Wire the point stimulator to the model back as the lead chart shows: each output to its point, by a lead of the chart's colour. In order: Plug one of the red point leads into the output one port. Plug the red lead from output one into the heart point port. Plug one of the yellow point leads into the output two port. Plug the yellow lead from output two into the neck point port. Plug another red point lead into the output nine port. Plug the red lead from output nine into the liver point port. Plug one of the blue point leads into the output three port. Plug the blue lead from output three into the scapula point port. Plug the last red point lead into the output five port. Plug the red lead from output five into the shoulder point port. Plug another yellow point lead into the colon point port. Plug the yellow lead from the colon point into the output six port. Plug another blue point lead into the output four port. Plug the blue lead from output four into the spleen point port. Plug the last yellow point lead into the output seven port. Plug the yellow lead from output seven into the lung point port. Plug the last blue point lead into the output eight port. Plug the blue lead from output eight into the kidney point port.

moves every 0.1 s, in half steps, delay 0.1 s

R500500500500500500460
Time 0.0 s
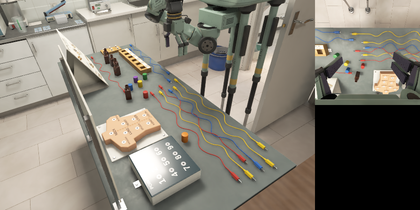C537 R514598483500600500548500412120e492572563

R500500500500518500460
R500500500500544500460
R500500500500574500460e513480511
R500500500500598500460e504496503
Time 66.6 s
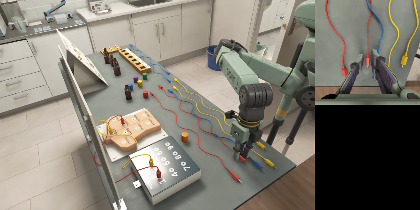C537 R563649368500600500588500548021e568594458

hold
hold
hold
R500502500500500500490
hold
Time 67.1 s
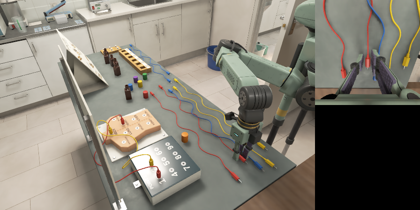C537 R563650368500600500588500548020e568594458

hold
R500500500500500500496
R500484504500498500500
R502458512500494500500
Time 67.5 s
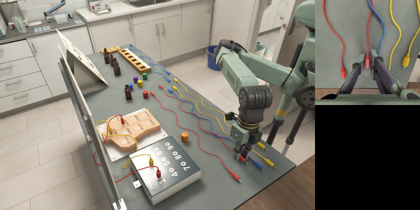C537 R563650368500600500588500548013e568594458

R504430528501486502500
R507412542504474503500
R504404554507466505500e530476527
R501406556508462507500e527482524
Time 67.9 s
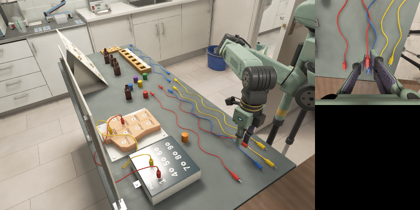C537 R564635375498600501581501559013e573590462

R487410557511462508500e536464524
R473418551511462508500e539452518
R458426545512462509500
R447432540511464512500e526468506
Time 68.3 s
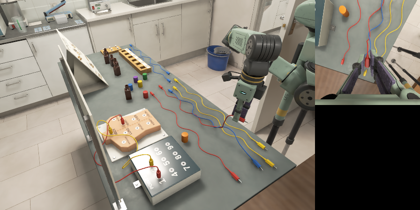C537 R561617386491599506561500579013e580583467

R438440533510464515500e528466505
R436448528509464518500e517478502
R435452526509466520500
R434454524509466520500
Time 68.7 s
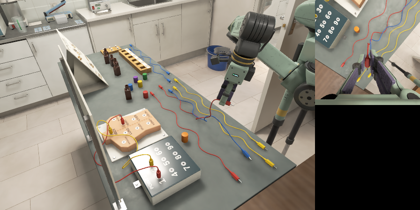C537 R548605393479597509539500592013e584578468

R437456522508466523500
R438458520506466524500
R438464515504468525500
R435470510503468526500
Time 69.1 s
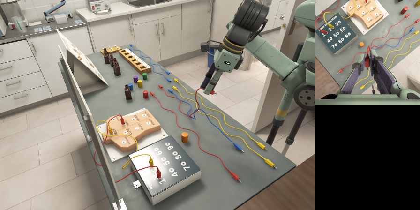C537 R535596397463592506516500599013e585579469

R434482499503468526500
R435494489501470527500
R438506477500470530500
R443518470498470530500
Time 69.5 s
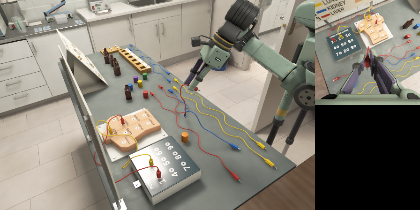C537 R522593396446584497494499600013e584583471

R452526462496470530500
R458532457493470529500
R461536457490472528500
R463540456490472528500
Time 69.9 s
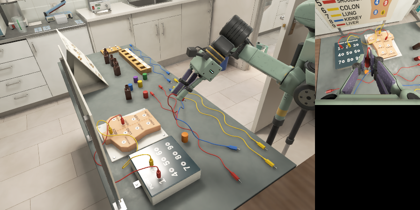C537 R512598389432571483473498596013e582594474

R464544458488472529500
R467546459487474527500
R468556462486474528500
R473564467484472529500
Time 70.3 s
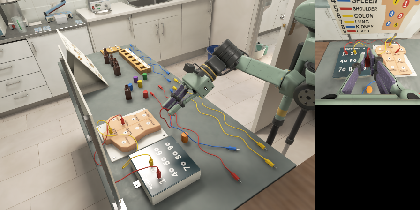C537 R504607381425555464456498590013e581610477

R480572475483474527500
R488578482483478523500
R496576488488484516500
R503560496493492508500
